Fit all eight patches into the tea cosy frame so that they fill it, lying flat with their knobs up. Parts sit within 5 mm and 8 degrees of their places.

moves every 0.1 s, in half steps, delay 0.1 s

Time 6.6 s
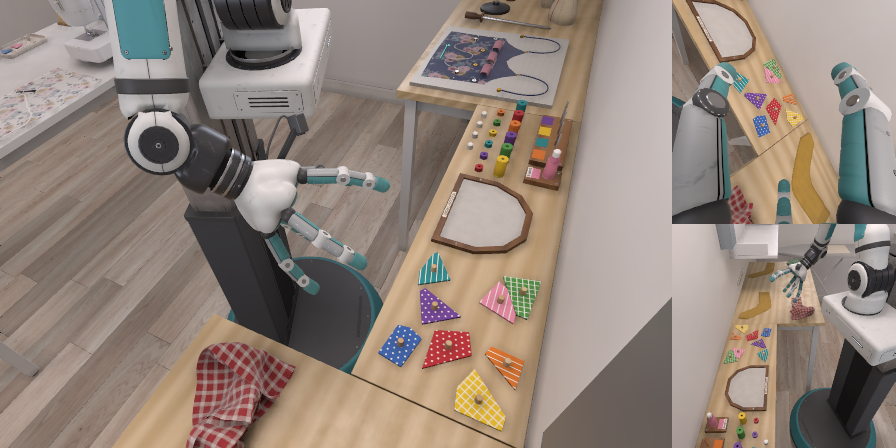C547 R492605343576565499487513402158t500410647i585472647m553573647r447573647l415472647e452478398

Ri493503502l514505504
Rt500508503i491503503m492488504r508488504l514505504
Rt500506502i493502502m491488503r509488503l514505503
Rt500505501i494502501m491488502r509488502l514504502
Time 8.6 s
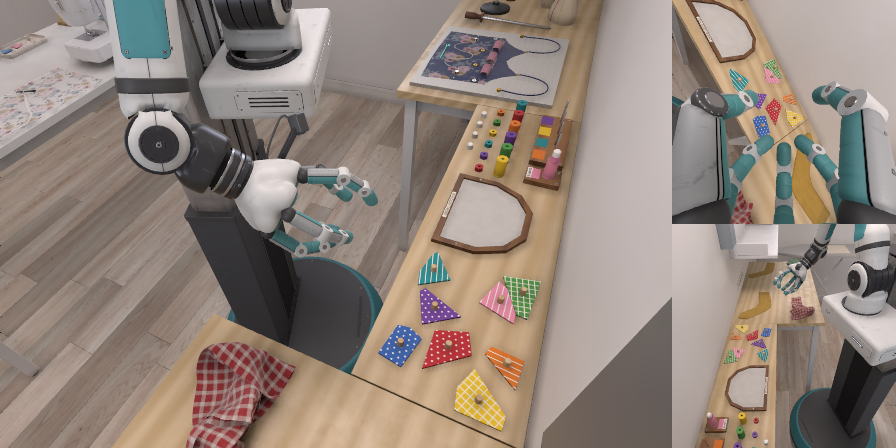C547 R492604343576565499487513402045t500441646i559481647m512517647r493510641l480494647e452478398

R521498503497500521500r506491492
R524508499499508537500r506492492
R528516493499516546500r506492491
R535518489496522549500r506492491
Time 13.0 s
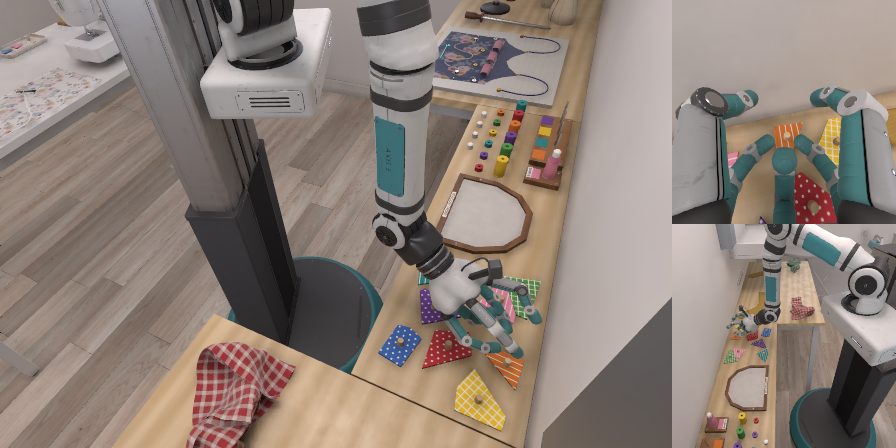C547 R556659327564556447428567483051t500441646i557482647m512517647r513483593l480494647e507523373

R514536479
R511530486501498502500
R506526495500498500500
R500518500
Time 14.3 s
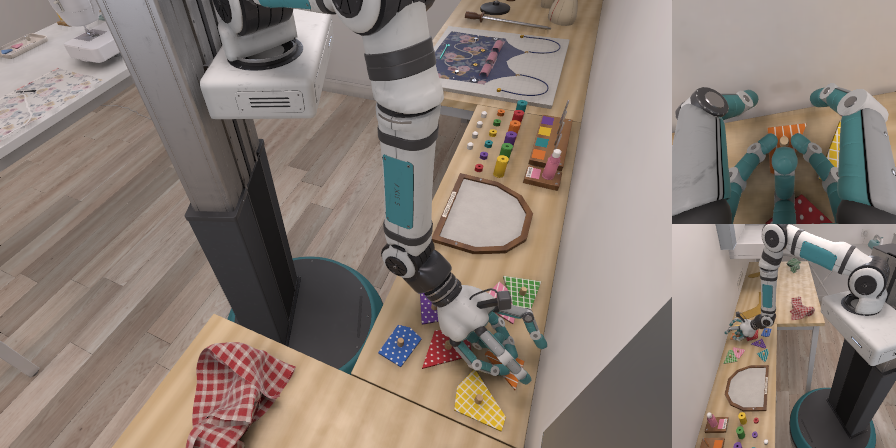C547 R559670323565557450427566482048t500441646i557482647m510513647r513483593l485495647e508534369

Rm498498500
Rl502501499
Rm497497498l503502498
Rm496496498l504502498
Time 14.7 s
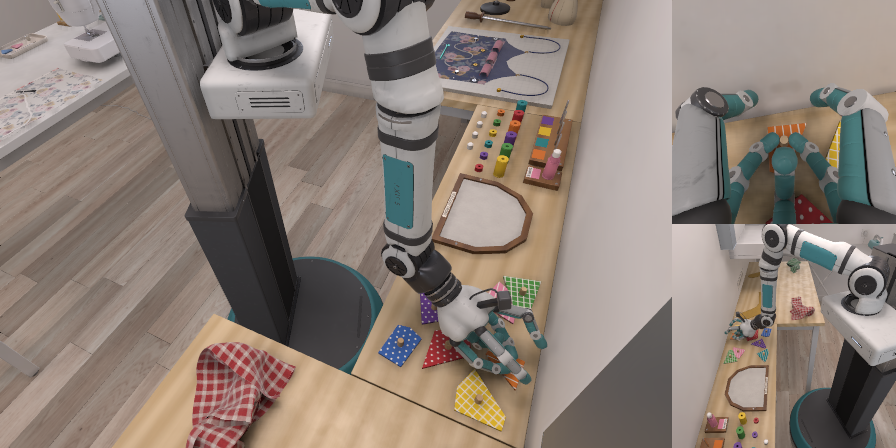C547 R559670323565557450427566482046t500441646i557482647m508511647r513483593l487495647e508534369

Rm495495497l504503497
Rl505503497
Rm494495496
R499496503l506504497
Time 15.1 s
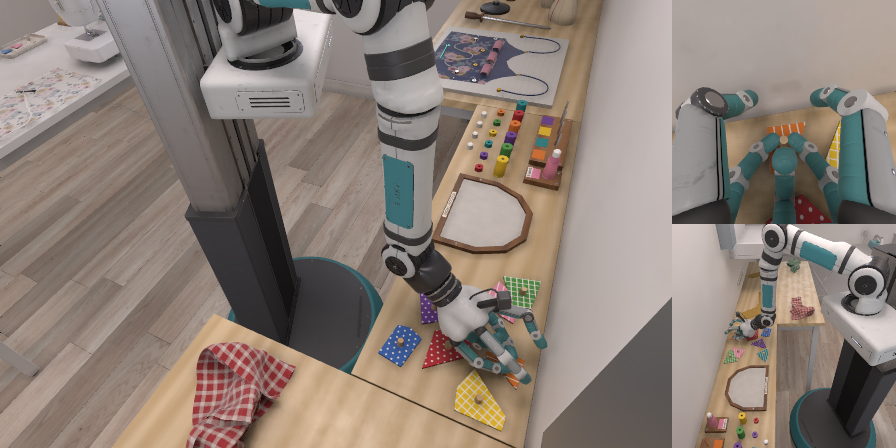C547 R559670323565557450427566482045t500441646i557482647m508510647r513483593l488496647e508534369

R499488503
R497480504
R496470506500496500500
R498466514500492500500
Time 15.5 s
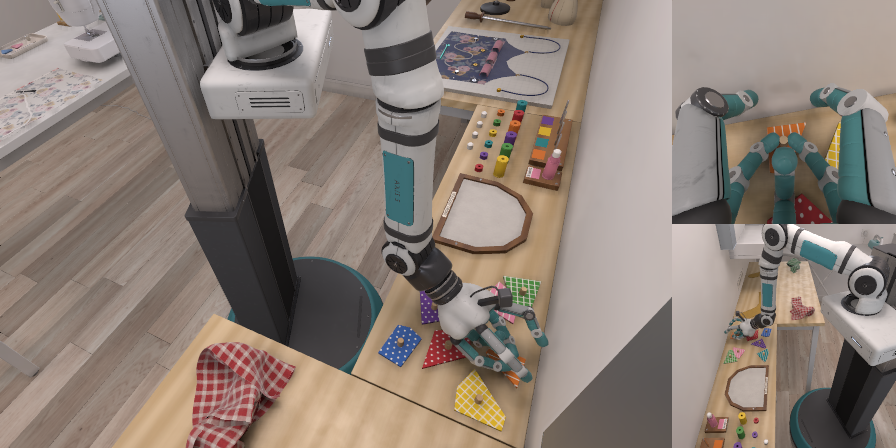C547 R559668323565557450427566482045t500441646i557482647m507510647r513483593l488496647e508532370

R498468539500482500500
R499476568500468500500
R499486595500454500500
R498494615500444500500
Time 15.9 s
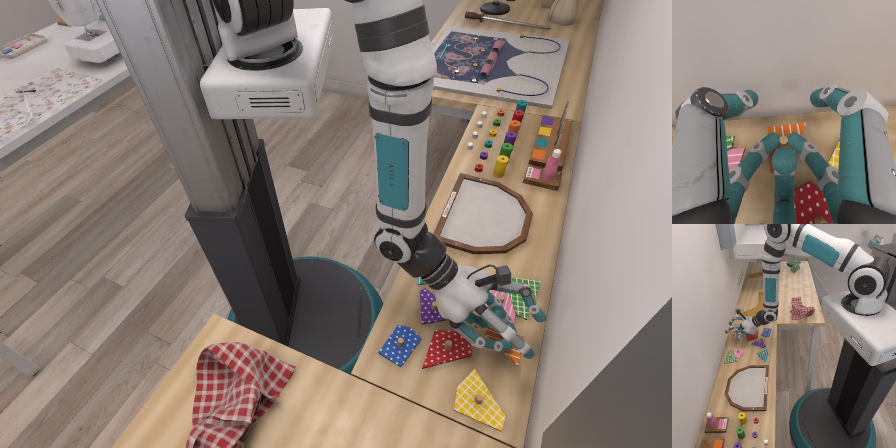C547 R559662332571558459430566472045t500441646i557482647m507510647r513483593l488496647e505525371

R497498627500440500500
R498498629501438497500
R501498630502436499500
R501498630502436499500
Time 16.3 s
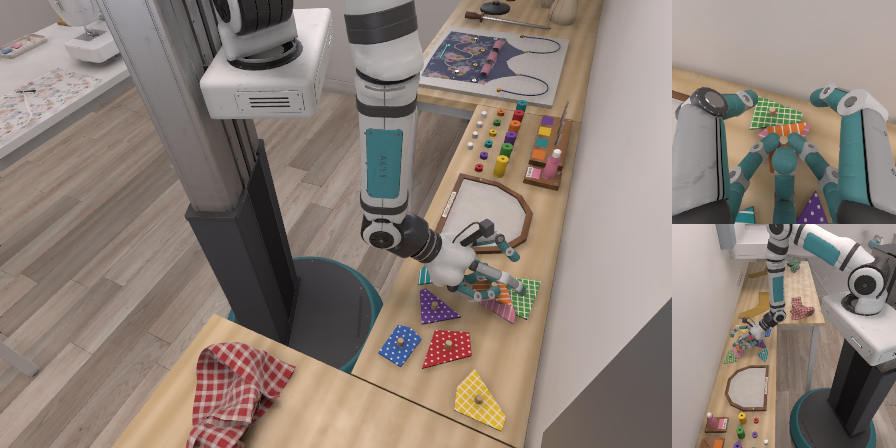C547 R560661359581558493448566445045t500441646i557482647m507510647r513483593l488496647e504524370

R502498627502438499500
R504500622502442499500
R504508604500450500500
R501516580500460500500
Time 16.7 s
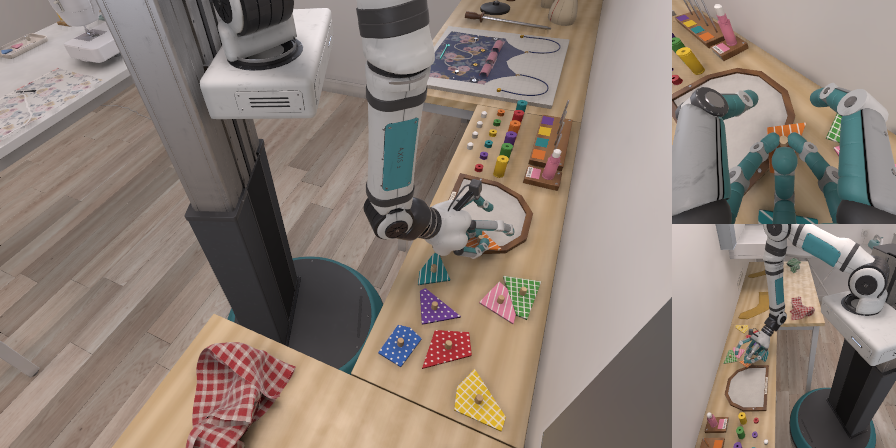C547 R560661387576558529478566428045t500441646i557482647m507510647r513483593l488496647e509523374

R500522549502474499500
R500524522502488499500
R497522508
R499516503
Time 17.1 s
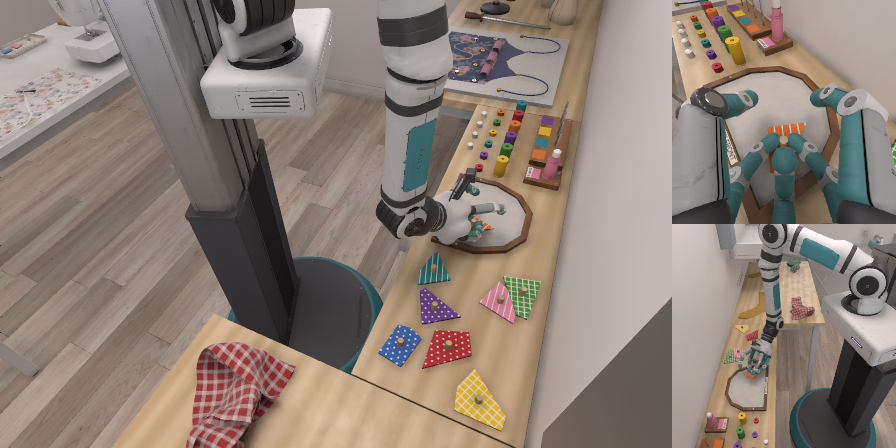C547 R561666400569558544493566425045t500441646i557482647m507510647r513483593l488496647e514528376

R498508501
hold
hold
hold
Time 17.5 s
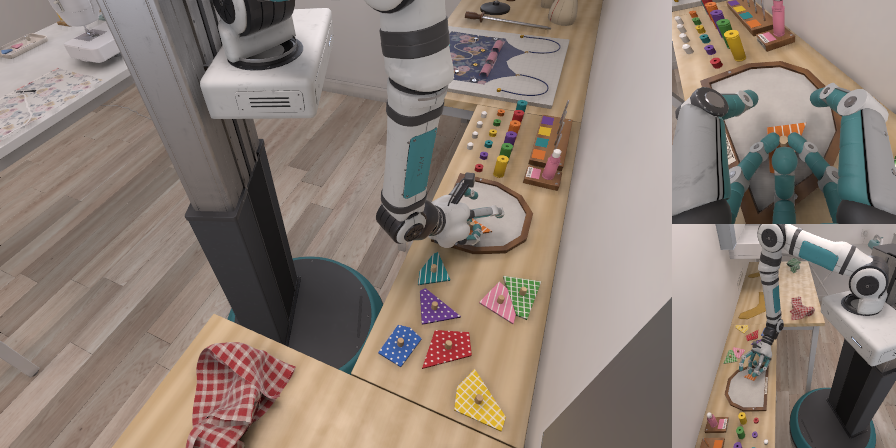C547 R561668400569557545493566425045t500441646i557482647m507510647r513483593l488496647e514531375

Rm503505500l494498500
hold
Rm504505500
Rm504505500l494498500
Rm502503500l497499500
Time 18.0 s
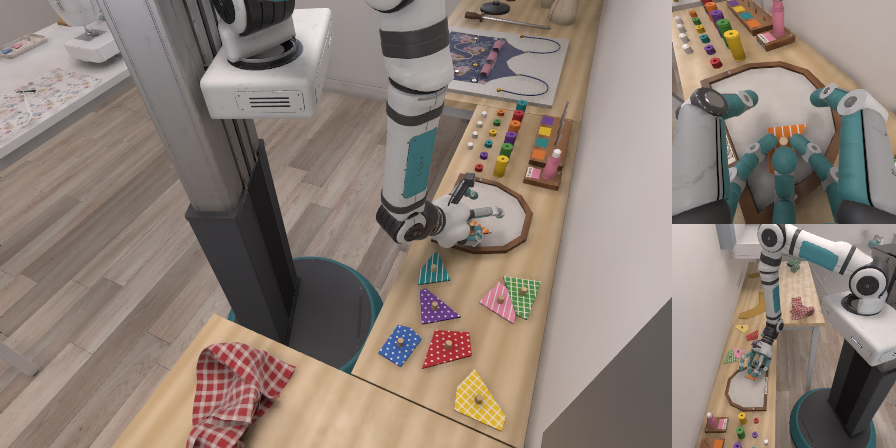C547 R561668400569557544493566425048t500441646i557482647m510514647r513483593l483494647e514531375

hold
hold
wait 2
R498492501
R498484501
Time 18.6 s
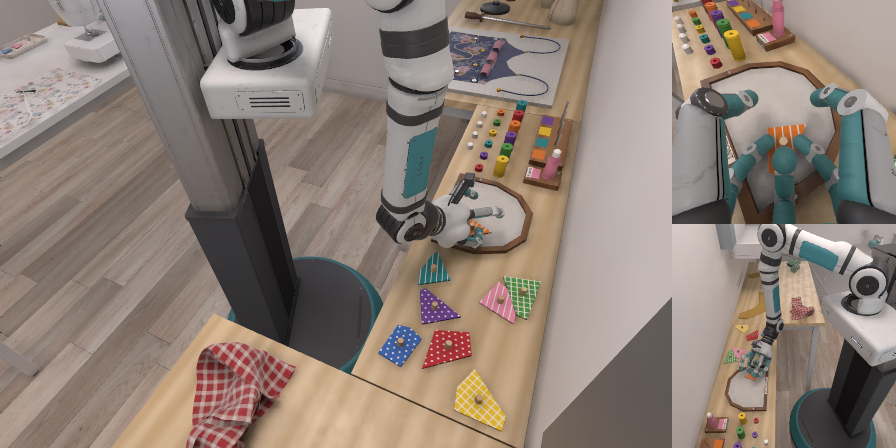C547 R561668400569557544493566425051t500441646i557482647m512516647r513483593l480494647e514531375

R498476501500502500500
R497474504500506500500
R497476504500518500500
R496484506500532500500
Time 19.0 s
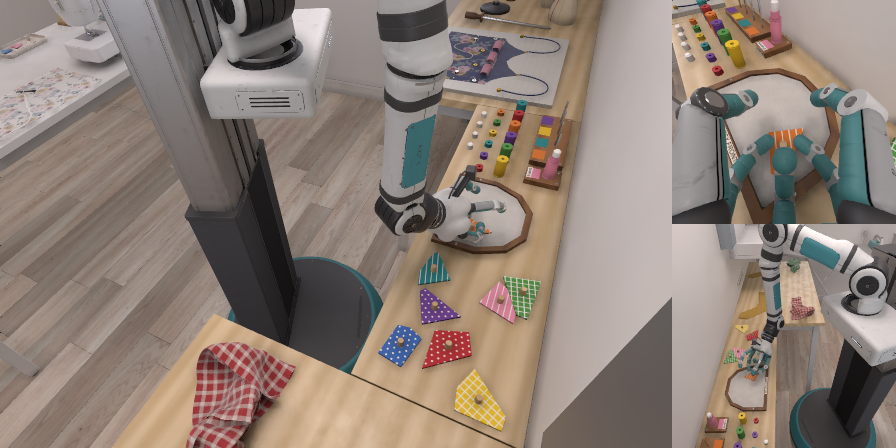C547 R561663400570558542490566426051t500441646i557482647m512516647r513483593l480494647e514526377

R497490508498546501500
R497496508499554503500
R497500508499558503500
R497500508499560503500
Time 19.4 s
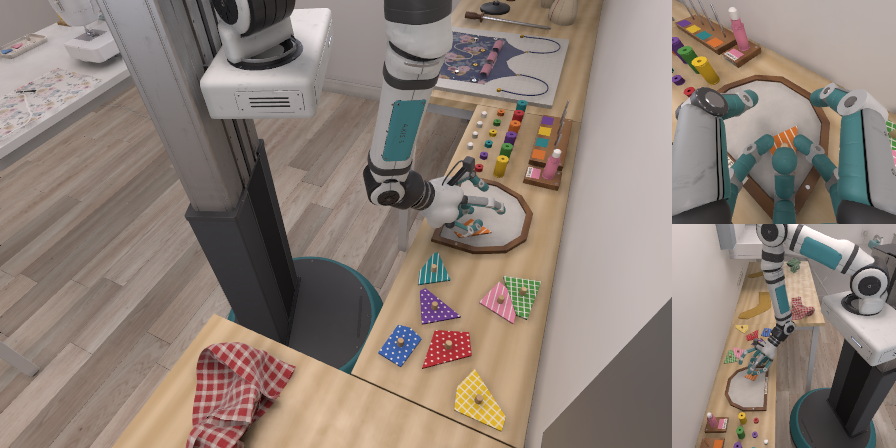C547 R561662400580559514463566434051t500441646i557482647m512516647r513483593l480494647e518524382

R496500506499560503500
R498498505498560501500
R499498507498560501500
R499498507499560503500
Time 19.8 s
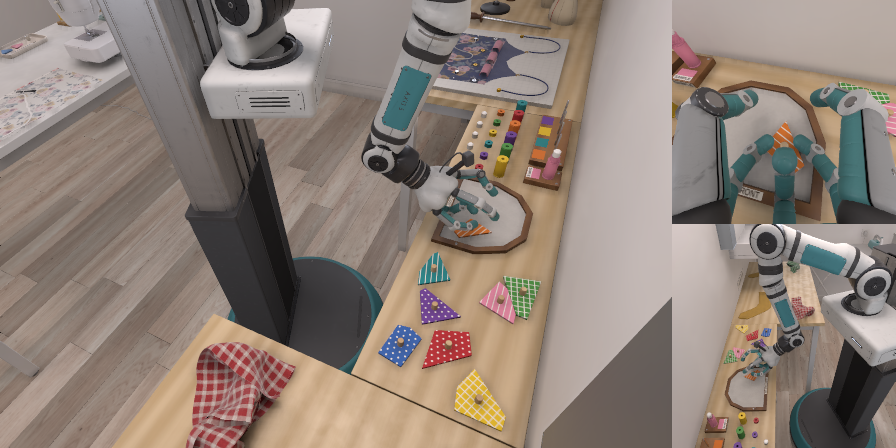C547 R561662400577560479437565457051t500441646i557482647m512516647r513483593l480494647e532525400

R503498505499560503500
R505498506500560500500
R505498506500562500500
R505498504501564502500
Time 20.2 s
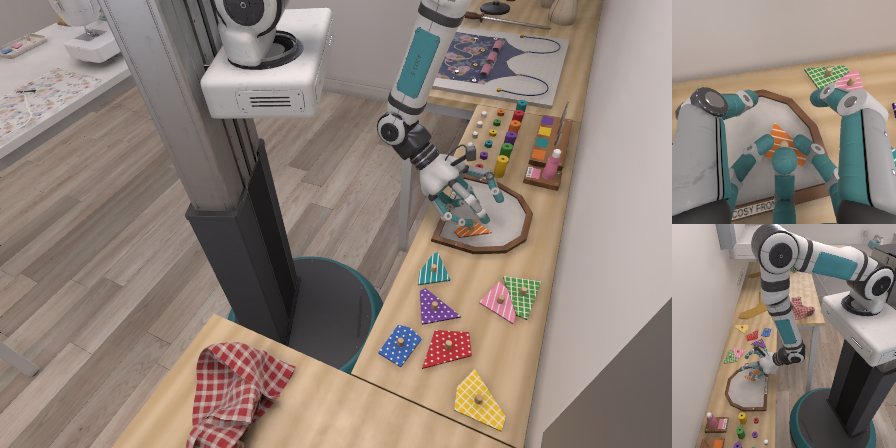C547 R561662401559561448424564488051t500441646i557482647m512516647r513483593l480494647e540524429

R505498506501562502500
R505498506503556501500
R506500504503546501500
R504500500503534501500
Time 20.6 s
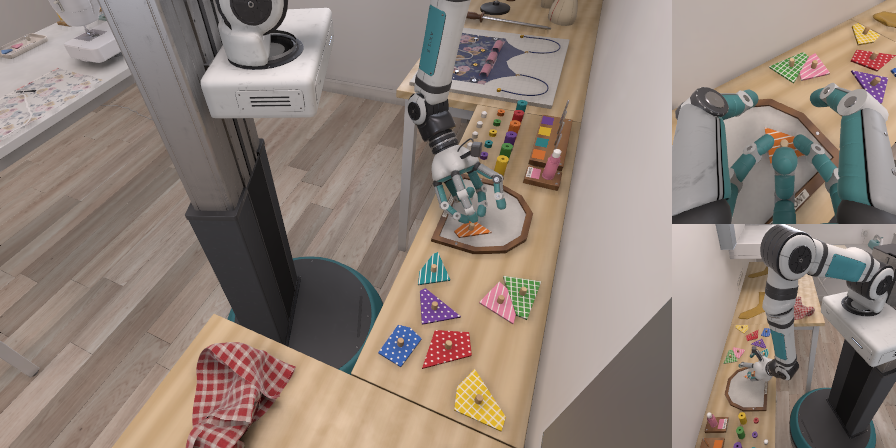C547 R561662401531562428426563523051t500441646i557482647m512516647r513483593l480494647e539521445

R500500500502520499500
R500498500500508500500
hold
hold
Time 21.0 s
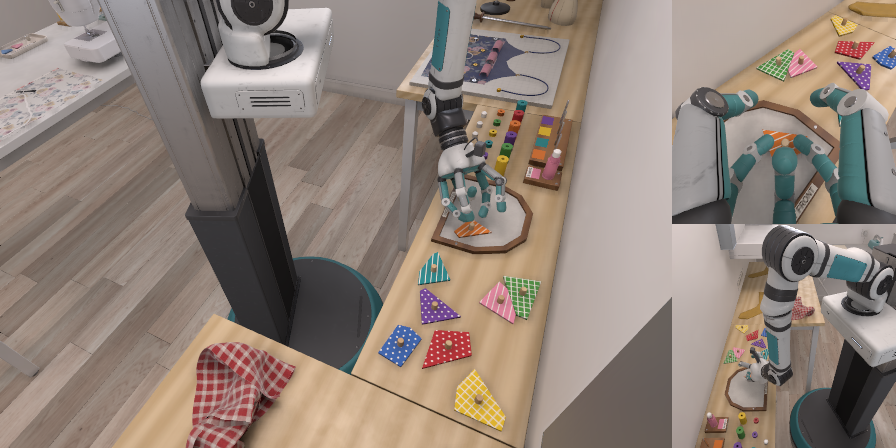C547 R561662401522563425429563532051t500441646i557482647m512516647r513483593l480494647e539521447

hold
hold
hold
R497500495
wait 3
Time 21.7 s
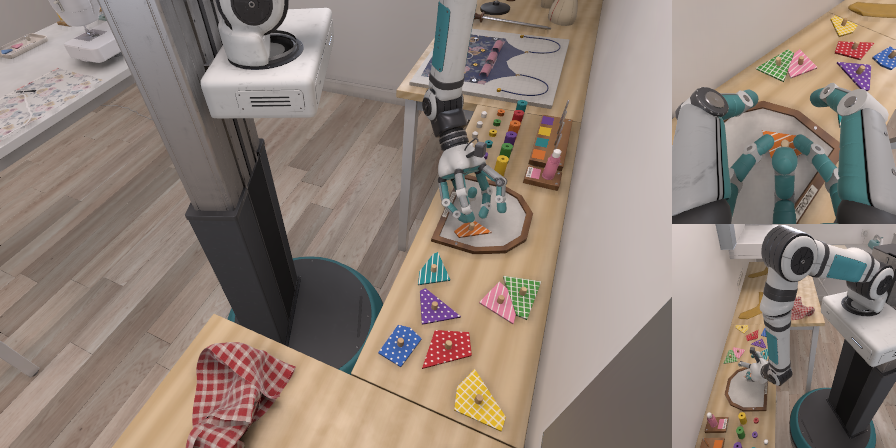C547 R561662401522563425429563532051t500441646i557482647m512516647r513483593l480494647e539521447

R496508497
R495518496
R497522495
R499522498
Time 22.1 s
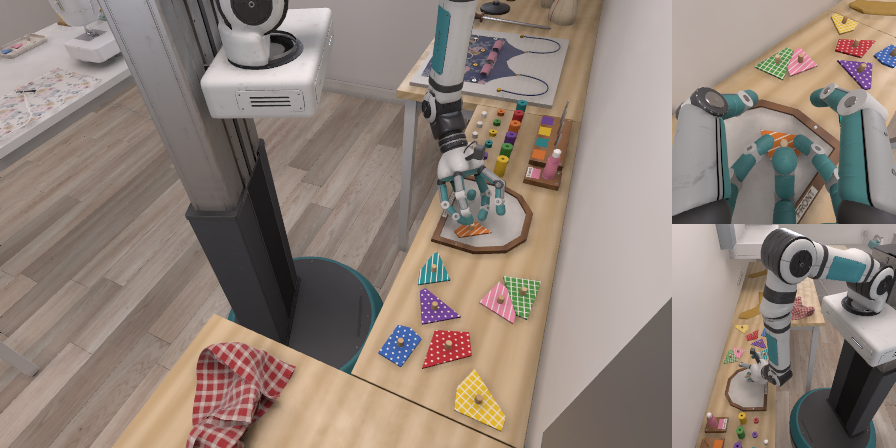C547 R561664401521563425429563532051t500441646i557482647m512516647r513483593l480494647e540523446

R497518499
R497510499
hold
R499500498
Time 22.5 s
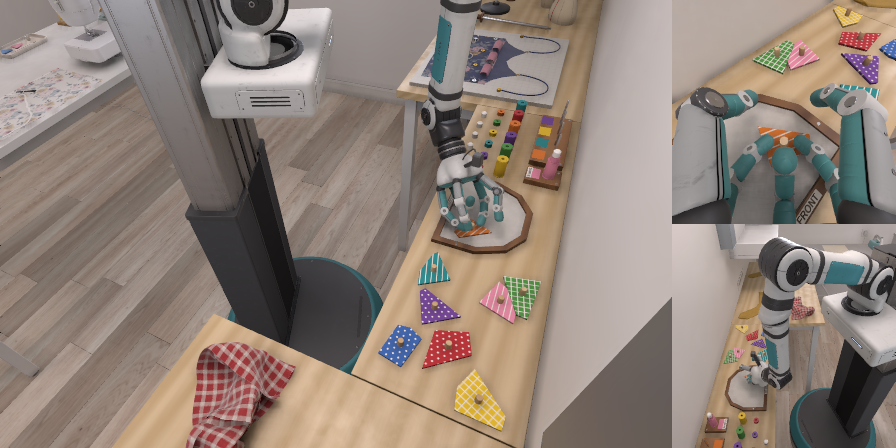C547 R561668400522563425429563532051t500441646i557482647m512516647r513483593l480494647e541527446

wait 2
Rm497495500l506502500
hold
Rm497495500
Rm497496499l505502499
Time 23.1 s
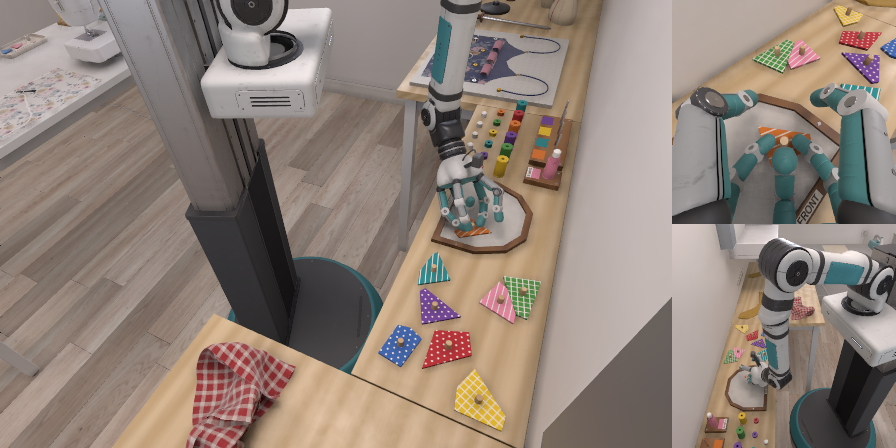C547 R561668400522563425429563532049t500441646i557482647m510514647r513483593l484495647e541527446

Rm498497500l503501500
hold
Rm498498500l503501500
Rm497497499l504502499
Rm496496498l505502498
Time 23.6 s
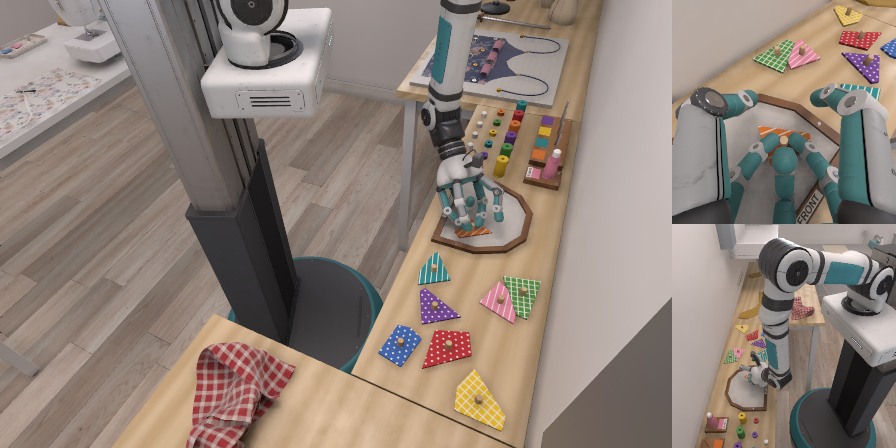C547 R561668400522563425429563532046t500441646i557482647m508510648r513483593l488496648e541527446

Rm496496497l506503496
Rm495496496
Rm496497496l505504496
hold
R497490499
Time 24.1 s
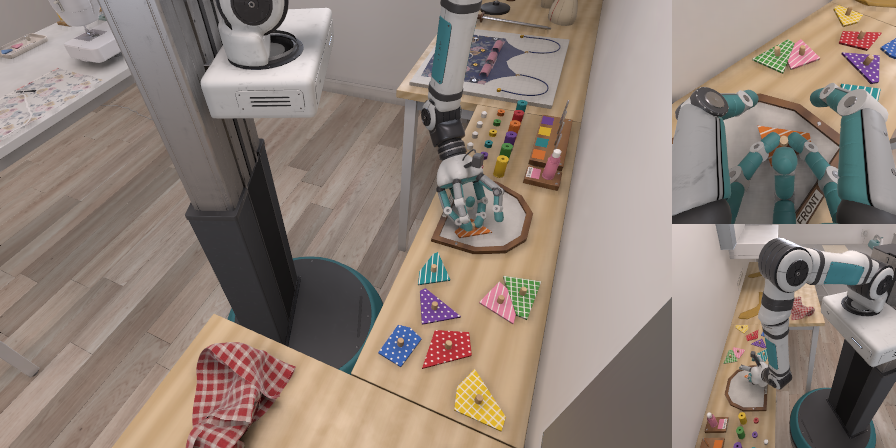C547 R561668400522563425429563532046t500441646i557482647m508510647r513483593l488496647e541527446

R497482499
R496474497
R496468497500494500500
R494470496500484500500
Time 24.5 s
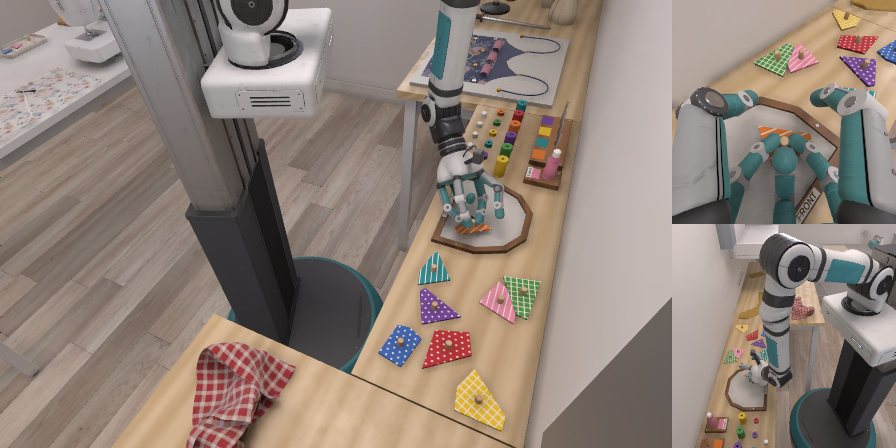C547 R561665400522563425429563532046t500441646i557482647m508510646r513483593l488496646e540524446

R491478496500472500500
R487488493500460500500
R485496492500450500500
R485500492501444497500
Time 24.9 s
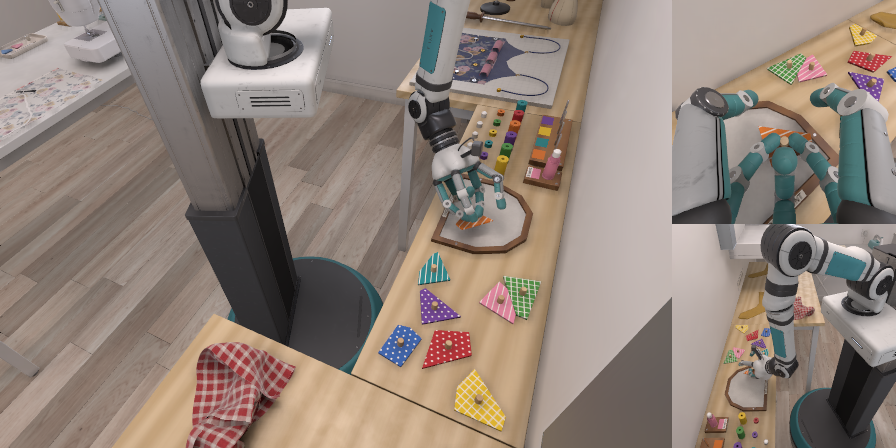C547 R560660400536563431424562517046t500441646i557482647m508510646r513483593l488496646e538519443

R484500495502444499500
R484500495502444499500
R486500494502442499500
R487500491502442499500
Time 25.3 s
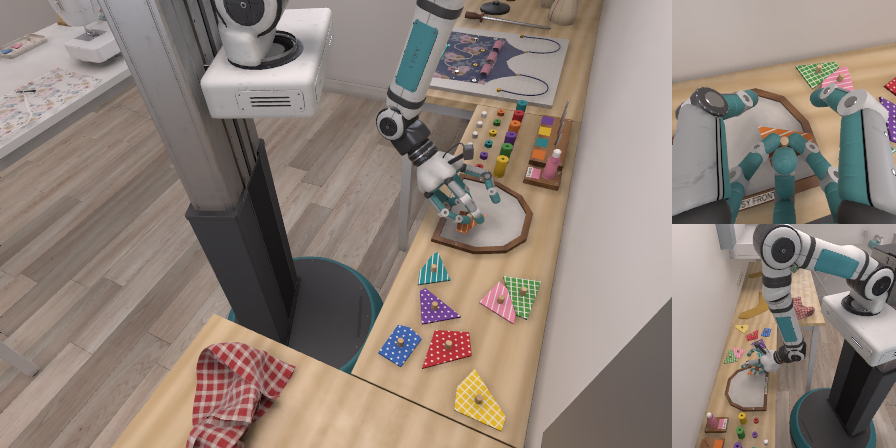C547 R558660400561563452423562485046t500441646i557482647m508510646r513483593l488496646e538521426

R487498491501444497500
R487498491501444497500
R488500490500444500500
R490498489500442500500
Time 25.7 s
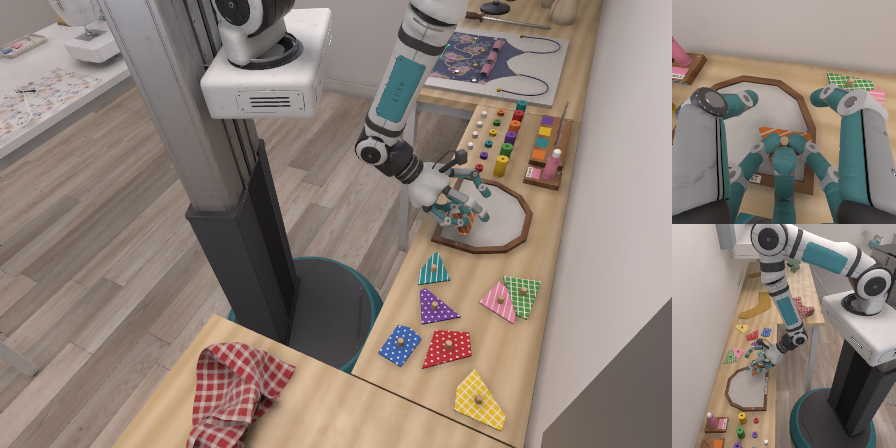C547 R555660399576563482437563455046t500441646i557482647m508510646r513483593l488496646e529522398

R490498489502440499500
R490498489502440499500
R492498488500442500500
R492500488500442500500
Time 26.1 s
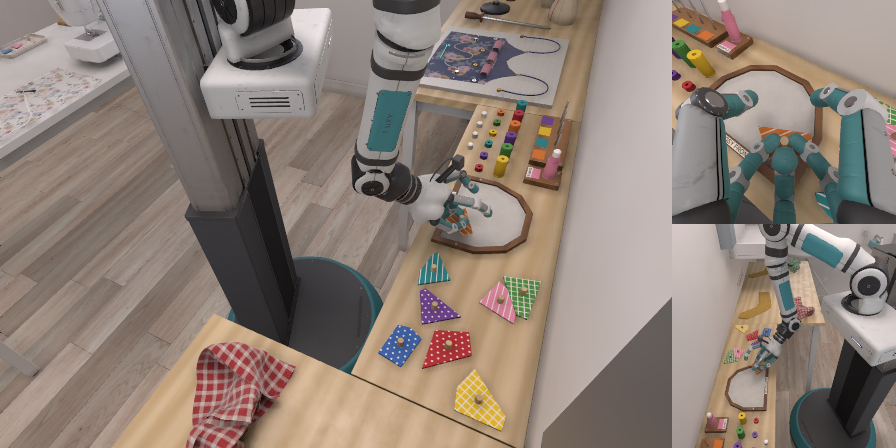C547 R554660399576563516462563433046t500441646i557482647m508510646r513483593l488496646e514520380

R492502488500444500500
R493506490498454501500
R495510494498466501500
R496516497500480500500
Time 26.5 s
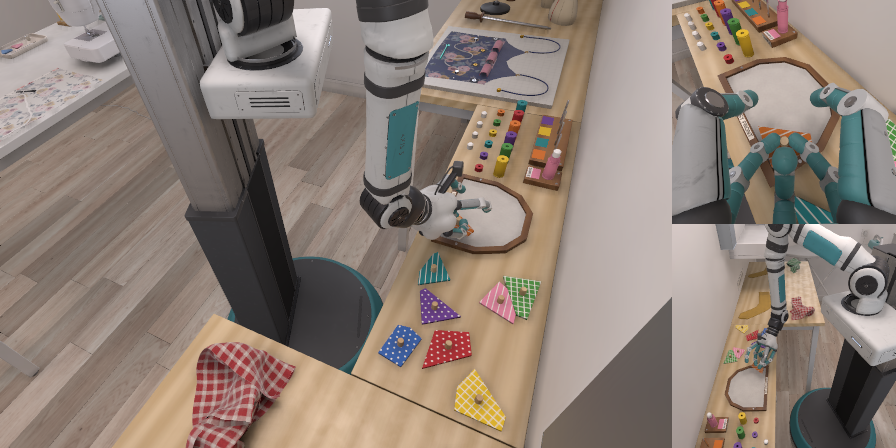C547 R552661398564563544491563423046t500441646i557482647m508510646r513483593l488496646e507520375

R497520499500490500500
R498518501
R499512503
R499506503
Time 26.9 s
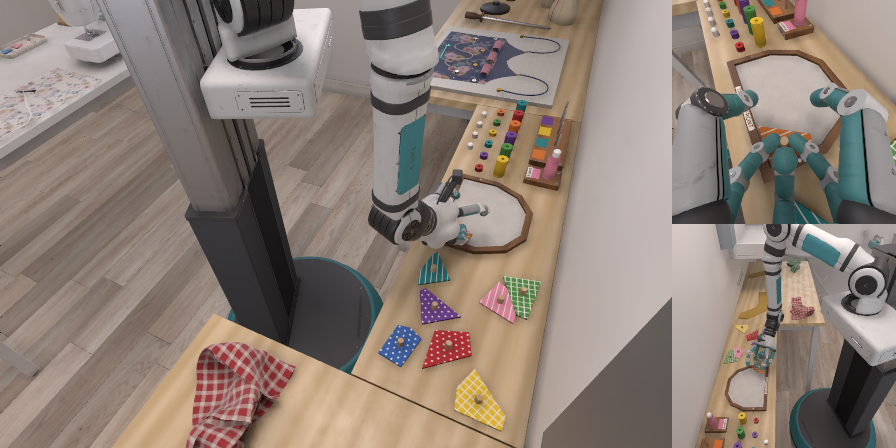C547 R551665397559563550499563422046t500441646i557482647m508510646r513483593l488496646e508524373

hold
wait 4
R499498503
hold
hold
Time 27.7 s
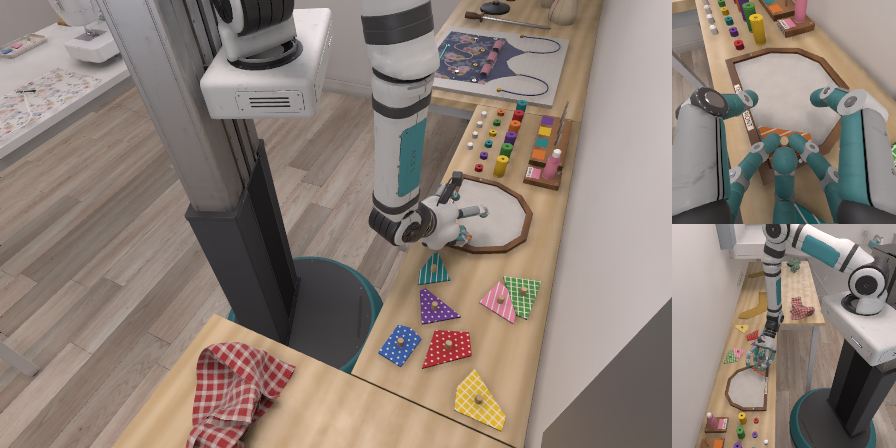C547 R551666398559563550499563422046t500441646i557482647m508510646r513483593l488496646e509525373

hold
R497500504500498500500
R498502505
R498504505500498500500
R497504504
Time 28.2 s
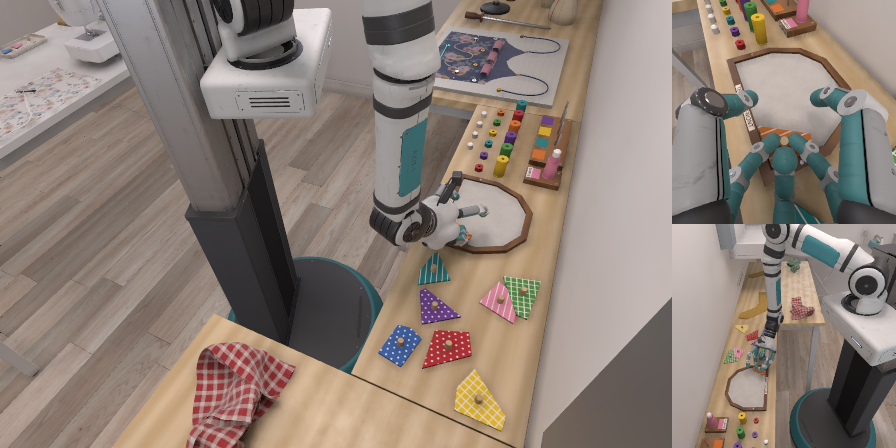C547 R551666398559563551499563422046t500441646i557482647m508510646r513483593l488496646e509526373

R498504501
R498504501
R496504502
R495502503
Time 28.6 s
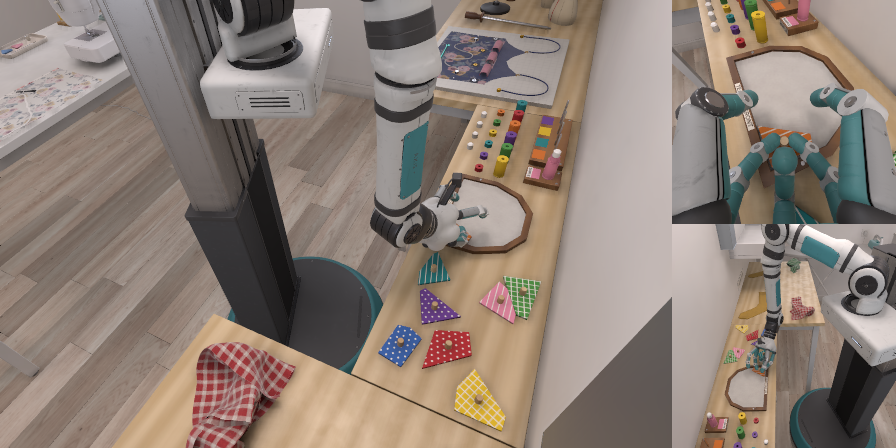C547 R551668398558563551500563422046t500441646i557482647m508510646r513483593l488496646e509527373

hold
R496500502
hold
hold
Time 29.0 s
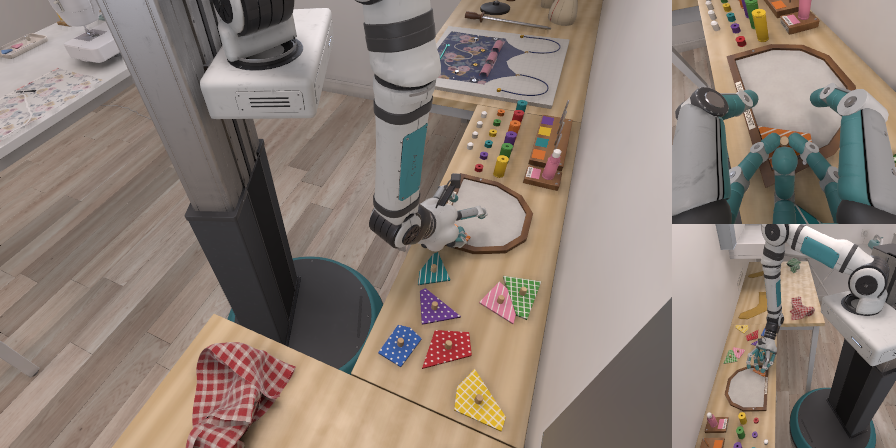C547 R551668399558563551500563422046t500441646i557482647m508510646r513483593l488496646e509527372

Rm503505500l494498500
hold
Rm504505500
Rm504505500l494498500
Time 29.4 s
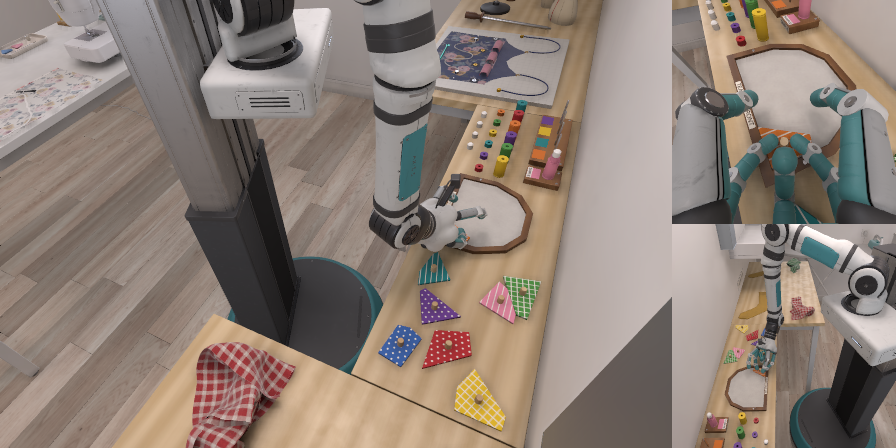C547 R551668399558563551500563422049t500441646i557482647m510514646r513483593l485495646e509527372

Rm502502500
Rl498499500
hold
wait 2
R498492501
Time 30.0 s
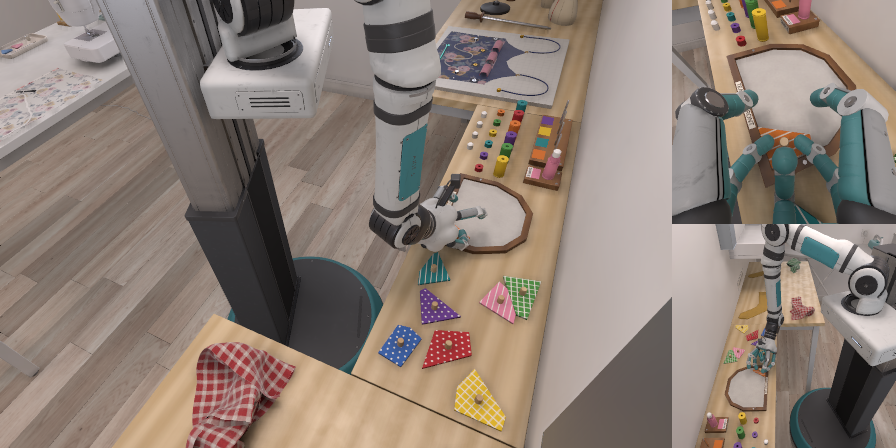C547 R551668399558563551500563422051t500441646i557482647m512517646r513483593l481494646e509527372

R498484501
R497478499499498498500
R495476494499496498500
R488480481502488499500
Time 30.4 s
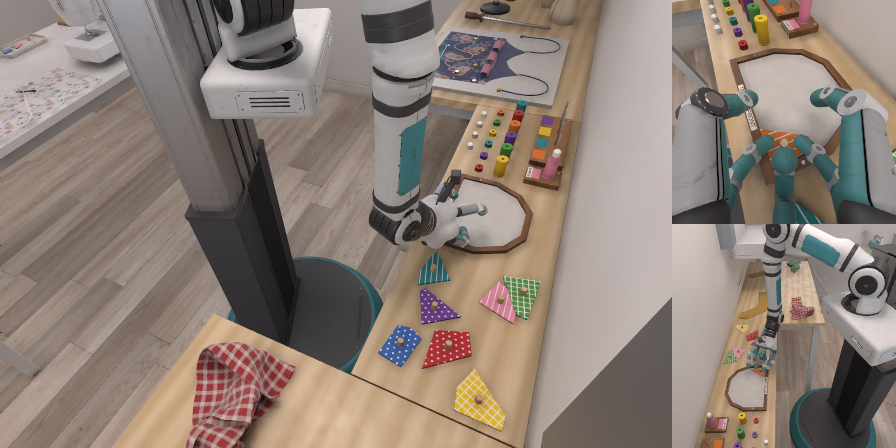C547 R551665398558563551501563422051t500441646i557482647m512517646r513483593l481494646e509525373

R482486469504480498500
R474492448503468496500
R466498434504458495500
R460500426505452497500
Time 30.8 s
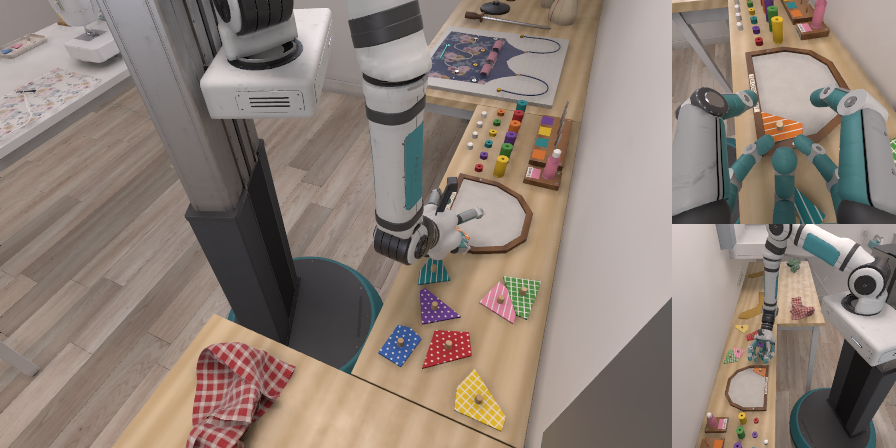C547 R546662390548561563517564425051t500441646i557482647m512516646r513483593l481494646e504524370

R459500424505450497500
R466502439504460498500
R475504459503472501500
R486502480501484502500
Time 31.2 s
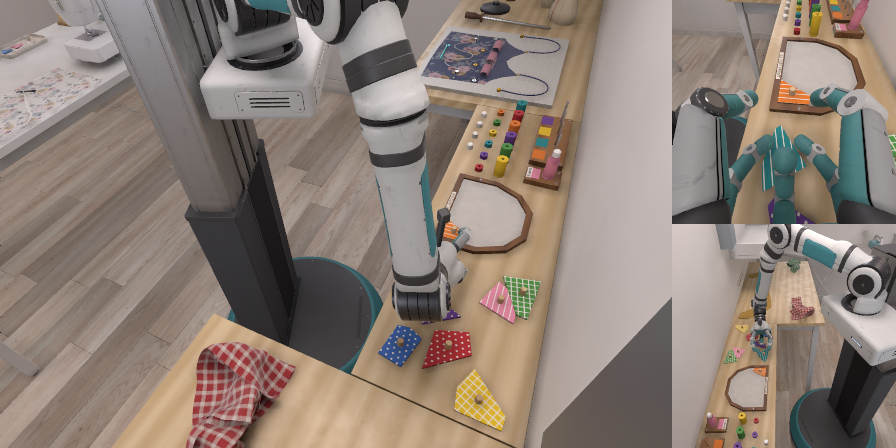C547 R538663375527558577541566437051t500441646i557482647m512516646r513483593l481494646e500534364

R495500494500492500500
hold
hold
hold
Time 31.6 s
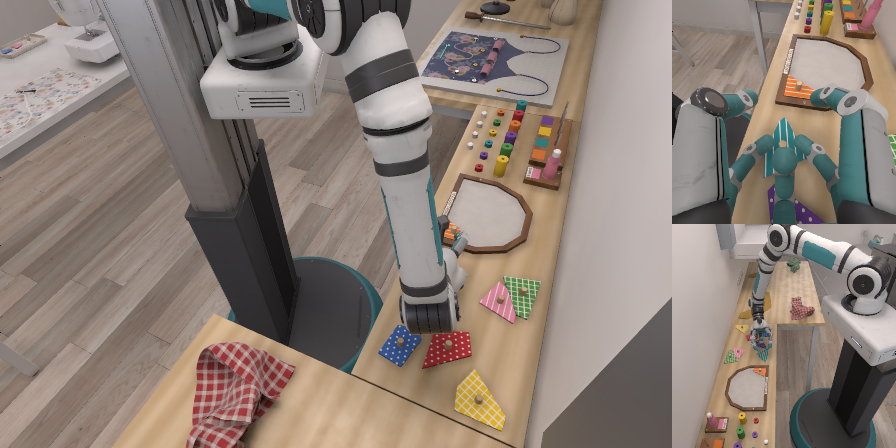C547 R536663373522557579544566439051t500441646i557482647m512516646r513483593l481494646e500536363

hold
R497508504
R495518503
R496524502
R497522504
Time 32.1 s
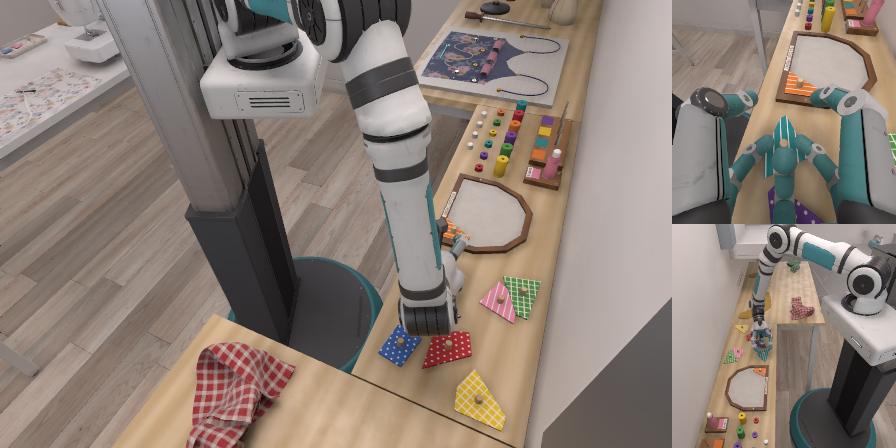C547 R536666373522557579544566439051t500441646i557482647m512516646r513483593l481494646e500538363

R499516503
R499510503
R498504501
hold
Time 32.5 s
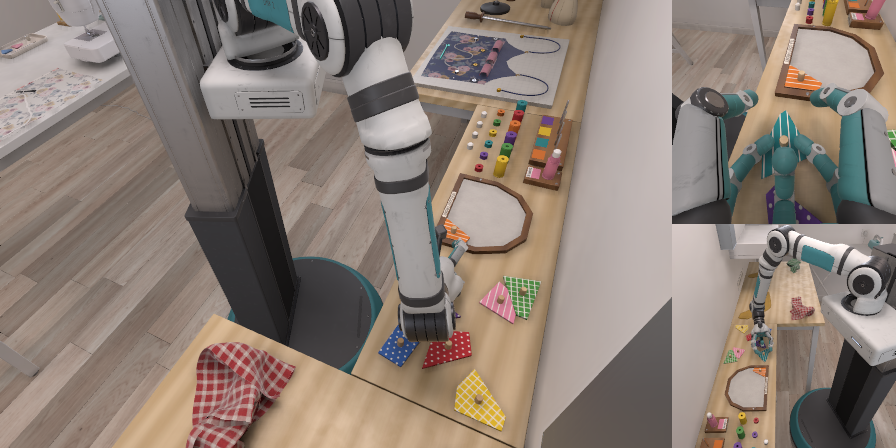C547 R536670373522557579544566439051t500441646i557482647m512516646r513483593l481494646e501542362

hold
hold
Rm496495500l506502500
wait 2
Rm496496500l505502500
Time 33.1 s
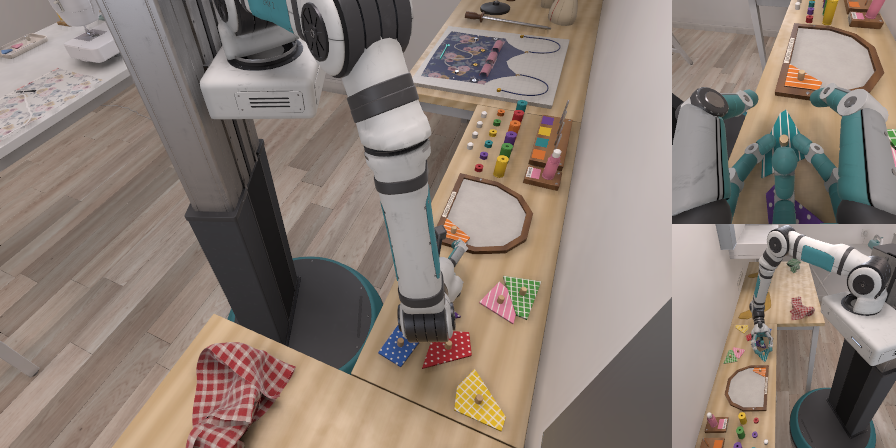C547 R536670373522557579544566439049t500441646i557482647m510514646r513483593l484495647e500542362

Rm498497500l503501500
hold
Rm498498500l502501500
Rm497497499l503501499
Rm497496499l505502499
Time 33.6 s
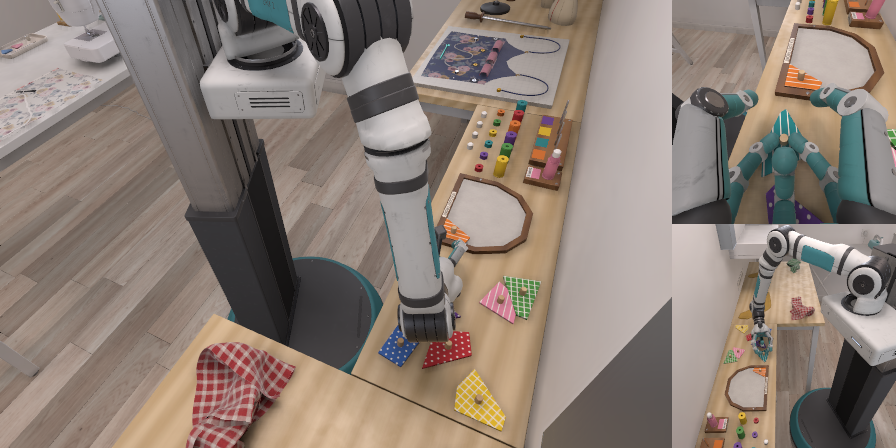C547 R536670373522557579544566439046t500441646i557482647m508511647r513483593l487496647e500542362

Rm496496498l506502498
Rl506503497
Rm495496496l506504496
R499496503
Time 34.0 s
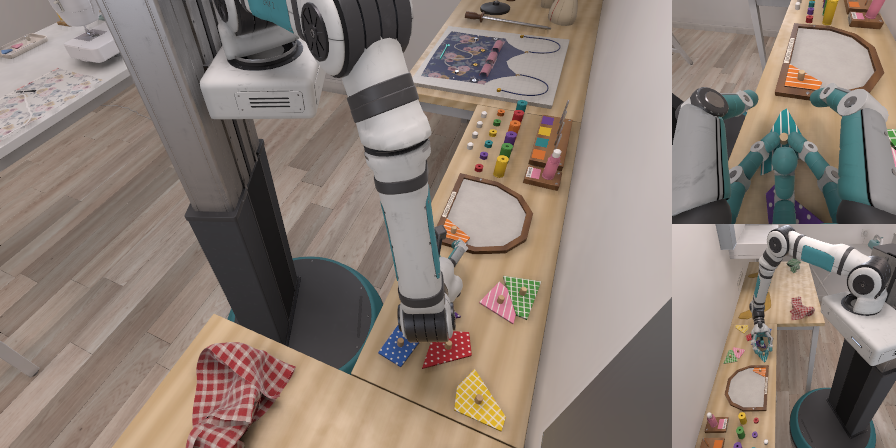C547 R536670373522557579544566439045t500441646i557482647m508510648r513483593l488495648e500542362

R499490503
R499480503
R501470506500504500500
R504466512500510500500
